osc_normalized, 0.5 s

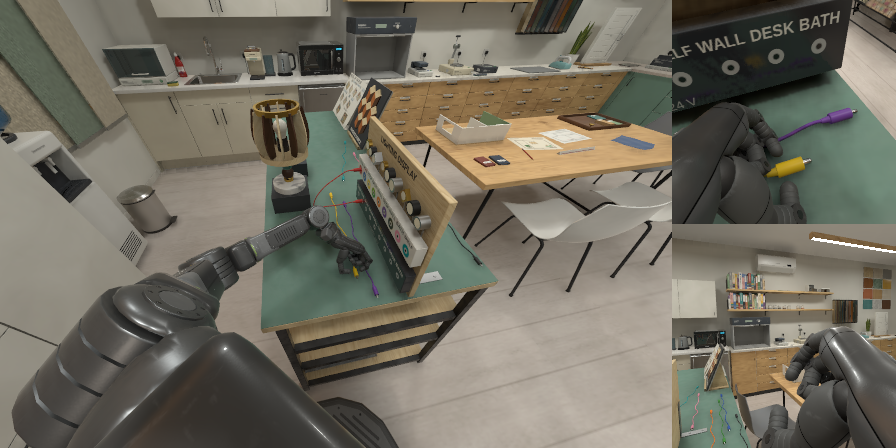R 384 -332 453, 38 79 -49, 78 1 62, 15, tips 17 25 107, 17 68 108, 6 43 75, -10 40 66, -22 39 60. L 430 231 -3, -34 -37 -86, -73 68 0, 15, tips 17 -26 106, 17 -68 108, 7 -43 74, -10 -40 66, -22 -39 60. Base. Head 35 44. Camera 59 47 608, 59 41 -69, 57 -82 0

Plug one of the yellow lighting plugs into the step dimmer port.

[0.000, 0.000, 0.000, 0.000, 0.000, 0.000, 0.68, 0.000, 0.000, 0.000, 0.000, 0.000, 0.000, 0.000, 0.000, 0.000, 0.000, 0.000, 0.000, 0.000, 0.000, 0.000, 0.000, 0.000, 0.000, 0.000, 0.000, 0.000, 0.85, 0.002, -0.034, -0.001, 0.007, 0.047, 0.001, 0.000, 0.000, 0.000, 0.000, 0.000, 0.000, 0.000, 0.000, 0.000, 0.000, 0.000, 0.000, 0.000, 0.000]
